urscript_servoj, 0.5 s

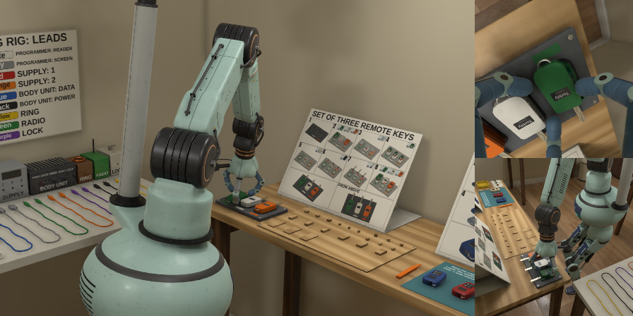R joints -50 47 94 8 22 -10, 335 480 24, 3 25 -97, 61 76 22, 52, tips 0 -34 135, 29 17 135, -29 17 135. Torso joints 287. Base. Camera -509 -1327 770, 40 87 -30, 91 -41 2
servoj([-0.8645, 0.8215, 1.6373, 0.1363, 0.3925, -0.1777])
rq_move(162)
set_thumb([0.000, -0.034, 0.135])
set_index([0.029, 0.017, 0.135])
set_middle([-0.029, 0.017, 0.135])
set_torso([0.287])
set_base([0.000, 0.000, 0.0000])

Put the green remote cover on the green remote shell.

servoj([-0.8659, 0.8377, 1.6292, 0.1382, 0.3832, -0.1789])
set_thumb([0.000, -0.033, 0.135])
